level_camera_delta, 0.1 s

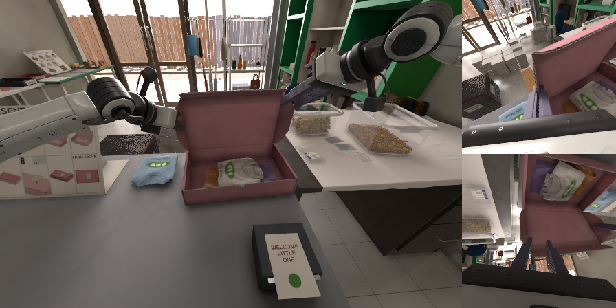R 178 162 482, -37 63 69, -93 -26 -26, 37. L -172 258 512, 20 61 77, 96 3 -27, 2. Base. Head -6 36. Camera 1249, 0 59 81, 100 0 0

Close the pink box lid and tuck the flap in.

R516510508501488487500 L500500500500500499501 B500500500
